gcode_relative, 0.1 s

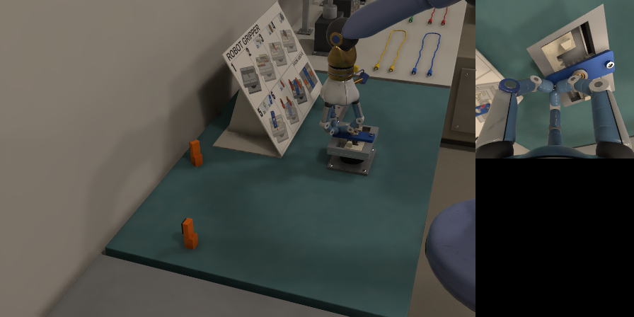R 480 -199 77, 0 0 -100, -54 84 0, 5, tips 0 -11 133, 10 5 132, -7 5 133. Camera 235 1071 817, 32 -78 -54, -94 -35 -4

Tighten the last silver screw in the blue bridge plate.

G91 G1 X-0.4 Y-0.1 Z0.0 A0.1 B-0.1 C-11.9 S0.0
M100 (thumb) 0.0 1.0 -1.1
M100 (index) -1.3 -0.7 -0.9
M100 (middle) 1.6 -0.6 -1.1
